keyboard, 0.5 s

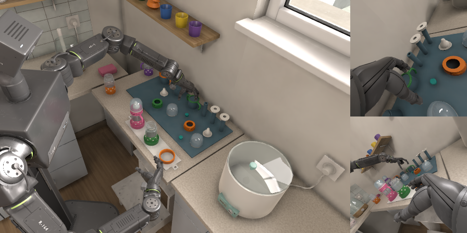R -69 938 629, -60 14 79, 79 0 61, 76, tips 13 -5 104, 18 84 106, 3 84 106, -10 84 102, -23 82 89. L 111 923 1025, -1 100 0, -100 -1 -10, 72, tips 12 4 105, 20 -81 106, 5 -82 105, -8 -33 55, -18 -33 50. Base. Camera 1028, 4 72 69, 100 -5 0

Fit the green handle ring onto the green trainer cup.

L> d30 f19 w35 q13
